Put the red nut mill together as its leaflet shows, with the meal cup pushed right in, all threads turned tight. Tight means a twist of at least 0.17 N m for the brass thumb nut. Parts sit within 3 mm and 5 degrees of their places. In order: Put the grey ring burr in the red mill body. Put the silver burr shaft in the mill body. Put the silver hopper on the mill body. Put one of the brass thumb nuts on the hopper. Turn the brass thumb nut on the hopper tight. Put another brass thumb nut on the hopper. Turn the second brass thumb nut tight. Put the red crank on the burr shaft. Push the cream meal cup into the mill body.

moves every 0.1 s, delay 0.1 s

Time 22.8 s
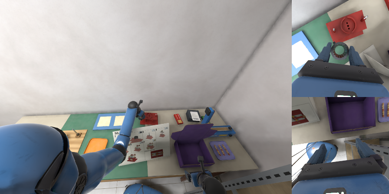C542 R577683282513591539598482508094e546647185 L498688393525592529578498437055e465646299

L538503534504513498500
L531508532504511498500
L523512526503508499500
L513515515502505499500
L504517505
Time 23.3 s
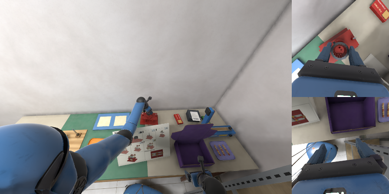C542 R577683282513591539598483508094e546647185 L514693407533590528565500424055e472635314

L499511501
L499502500501500500500
hold
hold
hold
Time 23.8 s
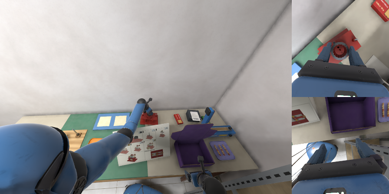C542 R577683282513591539598482508094e546647185 L514696408533590529565501424055e472635315

L499505499
L499511497499500500500
L500512497
L500510499
L500509500
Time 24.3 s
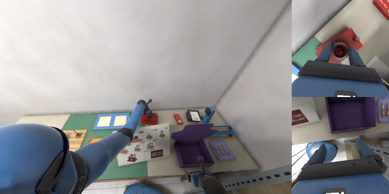C542 R577683282513591539598482508094e546647185 L514702407533590528565500424055e473634315

L500508499
L499506499
L499506499
hold
hold
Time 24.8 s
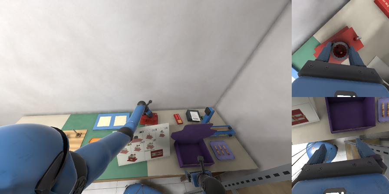C542 R577683282513591539598483508094e546647185 L514703408533590528565500424056e473634316

L499502499500500500513
hold
L499502500
hold
L499502500
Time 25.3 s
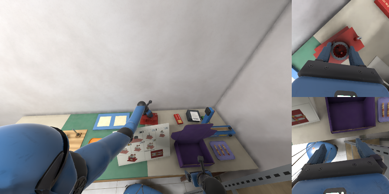C542 R577683282513591539598483508094e546647185 L514704407533590529565500424069e473634316

hold
hold
hold
L500490499
L500480500
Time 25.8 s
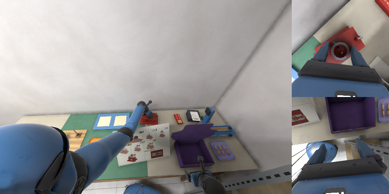C542 R577683282513591539598483508094e546647185 L514703407533590529565500424069e472635315

L499475500
L496475498499499500500
L484482492498495501500
L470491486498492501500
L459497481498490501500
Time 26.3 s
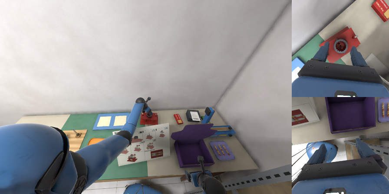C542 R577683282513591539598483508094e546647185 L507692404530591529570499429069e469640309

L452499478498488502500
L449500478497487502500
L449500479497487502476
L449501481498487501500
L448501482498487501500
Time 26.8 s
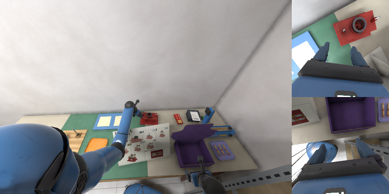C542 R577683282513591539598483508094e546647185 L480692393521593532585499447065e460649296

L447501483499487502500
L447501483499487502500
L447501483499487502500
L448501483499487502500
L448501483500487502500
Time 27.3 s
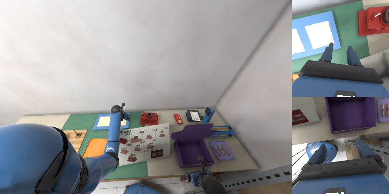C542 R577683282513591539598483508094e546647185 L451692383510594534595500470045e453653286

L448501484500487501500
L448501484500487501500
L447502484501487502500
L448505483501487502500
L448506483501487501500
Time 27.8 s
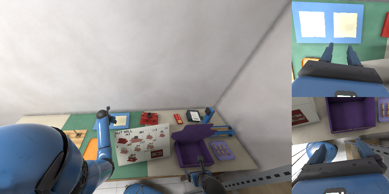C542 R577683282513591539598483508094e546647185 L422693374500593536600503494045e448654279

L448506484501486501500
L448507484502487501500
L449508484502487501500
L449508484502487501500
L448507484503487502500
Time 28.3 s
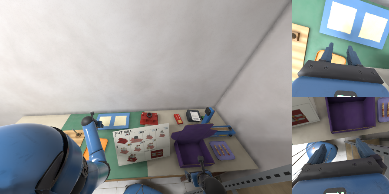C542 R577683282513591539598483508094e546647185 L393697365490592538598503519045e443654277

L448507484503487502500
L448507484503487501500
L449507484504487501500
L449507484504488501500
L449508484504488501500
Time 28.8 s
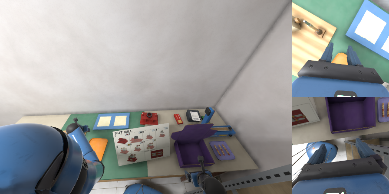C542 R577683282513591539598483508094e546647185 L365702356479589540591502542045e435652277

L452507487504489501500
L458508491503490500500
L470510499502493500500
L483511505
L493507506500499501500
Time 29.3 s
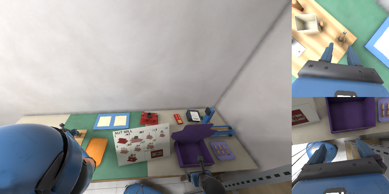C542 R577683282513591539598482508094e546647185 L346707353473587541583500555045e425648281

hold
L501499500
hold
hold
hold
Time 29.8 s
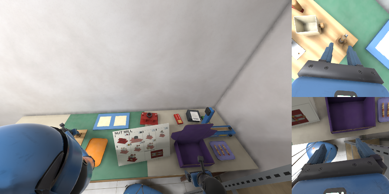C542 R577683282513591539598483508094e546647185 L345707354472587541583500555045e424648282

hold
L497505507
L494510512501501500500
L493512514
L494511513
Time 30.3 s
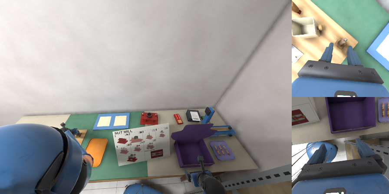C542 R577683282513591539598483508094e546647185 L343711358473587542584500555045e421645285

L496506508500501500500
hold
hold
L501499499500500500460
L501500500500500500460
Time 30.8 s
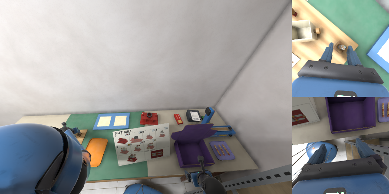C542 R577683282513591539598483508094e546647185 L342713360473587542584500554045e419644287

L500500500500500500460
L500500500500500500461
hold
L500500500
L500499500
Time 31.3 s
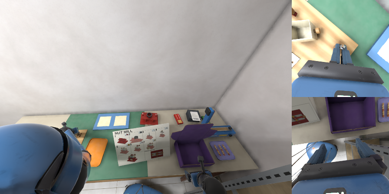C542 R577683282513591539598482508094e546647185 L342713360473587542584500554010e419644287

L500493500
L499485500
L500482500
L500483500
L500489500
